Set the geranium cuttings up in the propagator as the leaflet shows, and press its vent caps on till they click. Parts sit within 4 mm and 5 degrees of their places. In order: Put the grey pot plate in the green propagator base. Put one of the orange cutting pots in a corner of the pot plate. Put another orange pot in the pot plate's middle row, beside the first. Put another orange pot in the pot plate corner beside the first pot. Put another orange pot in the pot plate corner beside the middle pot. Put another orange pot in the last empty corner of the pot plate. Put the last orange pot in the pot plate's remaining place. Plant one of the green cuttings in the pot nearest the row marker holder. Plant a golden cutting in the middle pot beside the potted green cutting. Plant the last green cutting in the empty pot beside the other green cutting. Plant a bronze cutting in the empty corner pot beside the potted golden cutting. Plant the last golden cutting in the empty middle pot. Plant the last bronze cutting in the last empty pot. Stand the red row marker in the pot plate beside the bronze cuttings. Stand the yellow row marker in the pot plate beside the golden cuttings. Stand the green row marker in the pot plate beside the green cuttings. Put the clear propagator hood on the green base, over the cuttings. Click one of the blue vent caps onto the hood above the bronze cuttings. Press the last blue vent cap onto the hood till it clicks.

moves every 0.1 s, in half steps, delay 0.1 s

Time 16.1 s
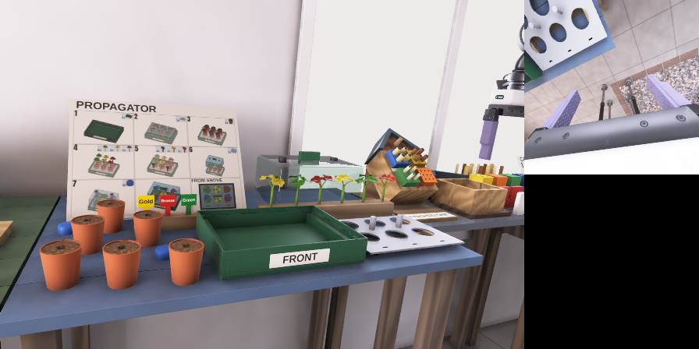C512 R625519421500600501599500516110e694484367

hold
R494506505
R482514513500498500500
R464528526500494500500
R444544539500492500500
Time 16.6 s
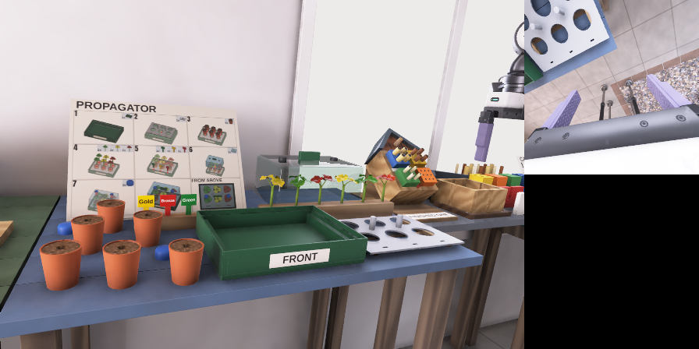C512 R623521423500600501599500517110e693484368

R429556550500490500500
R423562555500488500500
R422562556500488500500
R422564556500488500500
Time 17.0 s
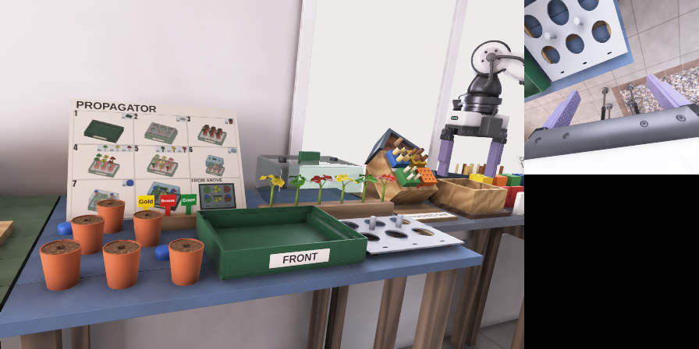C512 R609532433501600500597499524110e684488380

R422564556501488501500
R422564556501488501500
R423562558501490501500
R424560556500490500500
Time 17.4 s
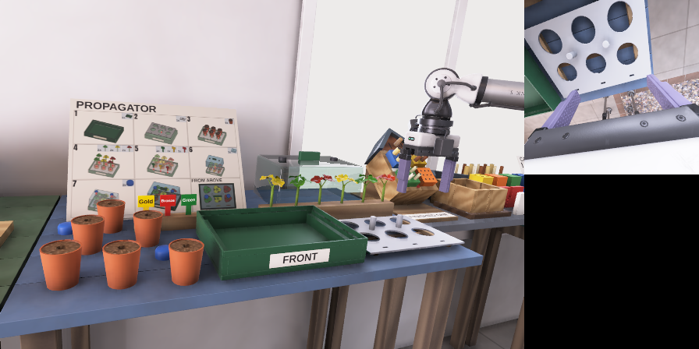C512 R593545444500600500595500532110e670495393

R438550544500492500500
R456536531501494501500
R476518518501496501500
hold
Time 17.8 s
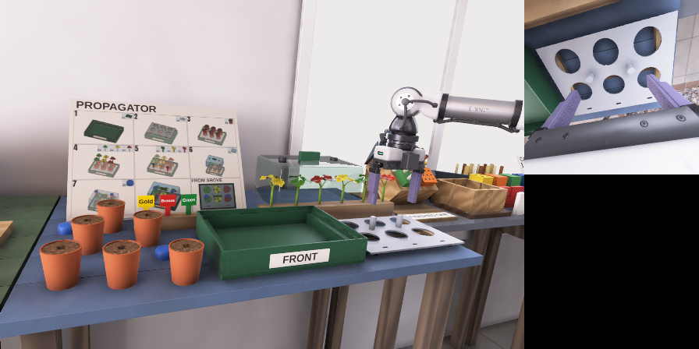C512 R582554453500600500593500537110e656501400

hold
hold
hold
R500502500
R499516501
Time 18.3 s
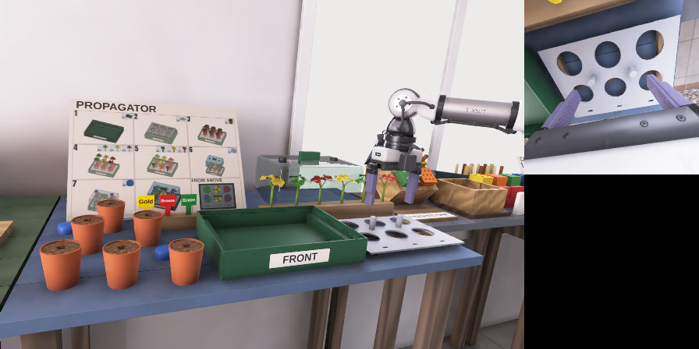C512 R582554453500600500593500537110e655501401

R500532500
R500548500
R501556501501500499500
R500554500
